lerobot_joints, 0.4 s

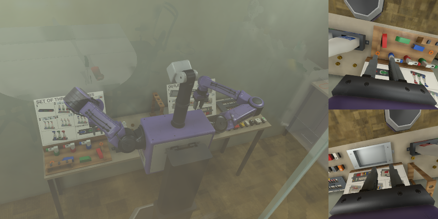R joints 132 82 52 124 -49 -109 73, 405 -336 274, 1 0 -100, -4 100 0, 34. L joints 157 41 -3 124 -46 -49 44, 398 342 193, 0 -1 -100, -3 100 -1, 33. Torso joints 823. Base. Camera -717 455 1361, 68 -33 -65, -34 -93 12
{"right_j1.pos": 131.8, "right_j2.pos": 82.1, "right_j3.pos": 52.3, "right_j4.pos": 124.0, "right_j5.pos": -48.6, "right_j6.pos": -109.2, "right_j7.pos": 73.1, "right_grip.pos": 36, "left_j1.pos": 157.4, "left_j2.pos": 41.3, "left_j3.pos": -3.4, "left_j4.pos": 124.3, "left_j5.pos": -46.1, "left_j6.pos": -49.3, "left_j7.pos": 43.5, "left_grip.pos": 35, "t1.pos": 822.5, "forward.pos": 0.0, "left.pos": 0.0, "turn_left.pos": 0.0}

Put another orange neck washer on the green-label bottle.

{"right_j1.pos": 131.8, "right_j2.pos": 82.0, "right_j3.pos": 52.3, "right_j4.pos": 124.0, "right_j5.pos": -48.4, "right_j6.pos": -109.3, "right_j7.pos": 73.2, "right_grip.pos": 36, "left_j1.pos": 155.1, "left_j2.pos": 54.8, "left_j3.pos": -15.5, "left_j4.pos": 111.1, "left_j5.pos": -53.1, "left_j6.pos": -48.3, "left_j7.pos": 27.5, "left_grip.pos": 35, "t1.pos": 821.7, "forward.pos": 0.0, "left.pos": 0.0, "turn_left.pos": 0.0}
